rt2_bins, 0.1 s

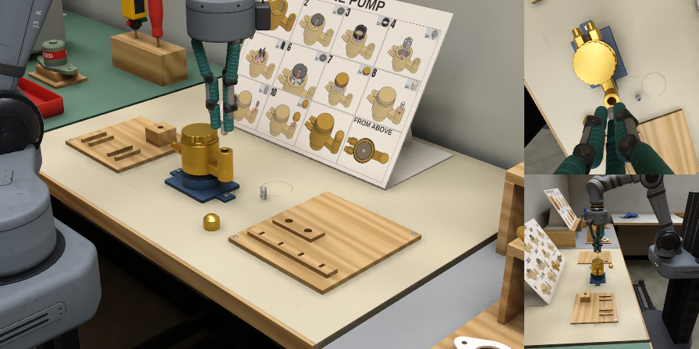R 470 61 137, 0 0 -100, 94 35 0, 10. Camera -300 -847 633, 61 65 -44, 73 -69 -1

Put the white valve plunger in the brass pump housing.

0 129 128 123 128 128 128 240
